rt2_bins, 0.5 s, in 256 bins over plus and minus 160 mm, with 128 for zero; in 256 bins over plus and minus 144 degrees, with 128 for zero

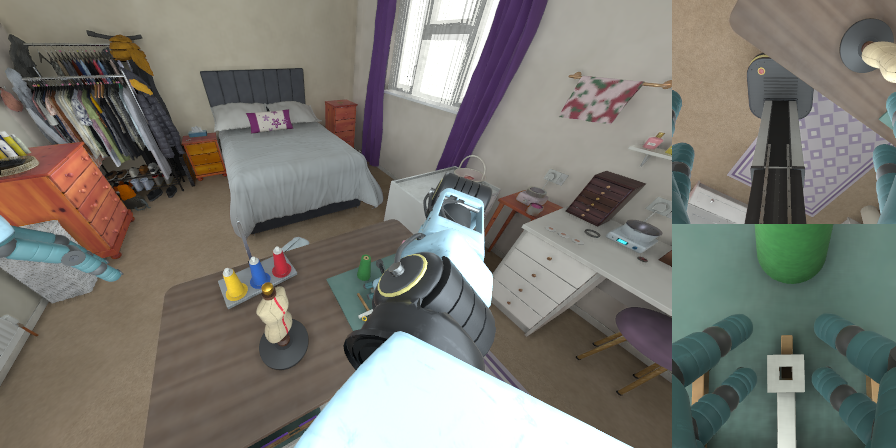R 224 -581 45, 46 -34 -82, -58 -81 0, 34, tips 19 -25 131, 19 25 131, -19 26 131, -19 -25 131. L 452 -13 547, 0 0 -100, 0 -100 0, 112, tips 19 66 131, 19 -66 131, -19 -66 131, -19 66 131. Base. Head -60 39. Camera 108 -65 770, 38 -67 -64, -87 -50 1

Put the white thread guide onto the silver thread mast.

0 128 128 127 128 128 128 177 128 128 128 128 128 128 128 128 128 128 128 128 128 128 128 128 128 128 0 128 128 128 128 128 128 128 128 128 128 128 128 128 128 128 128 128
